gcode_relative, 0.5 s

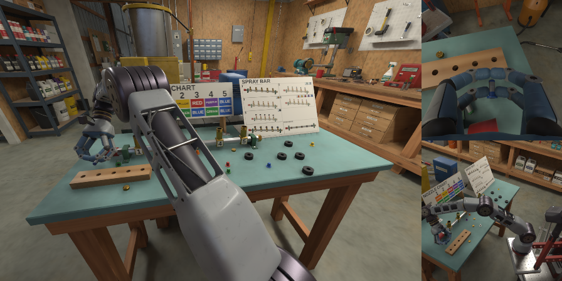R 919 62 44, -46 50 -73, 74 68 0, 0, tips 18 -8 131, 18 5 130, -18 12 130, -18 -12 130. Base. Head -47 27. Camera 312 123 366, 61 -65 -46, -73 -68 0

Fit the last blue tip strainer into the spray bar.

G91 G1 X-39.0 Y-93.6 Z49.2 A-9.6 B-9.1 C2.3 S0.0
M100 (thumb) 0.0 -0.9 -0.1
